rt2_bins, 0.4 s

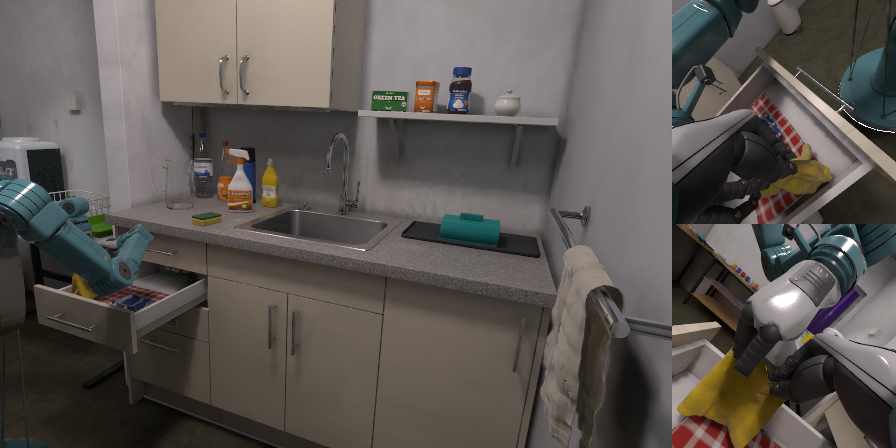R 529 7 151, 1 45 -89, 8 89 45, 0, tips 16 38 125, 27 48 125, 4 52 126. L 463 14 151, 6 39 -92, 8 92 39, 0, tips 13 -36 125, 20 -50 126, 4 -53 126. Base. Camera -589 -1199 706, 93 27 -25, 29 -96 5

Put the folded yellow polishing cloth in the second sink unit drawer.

0 128 128 109 128 128 128 255 128 128 128 128 128 128 128 128 128 128 128 109 129 128 128 255 128 128 128 128 128 128 128 128 128 128 128 128
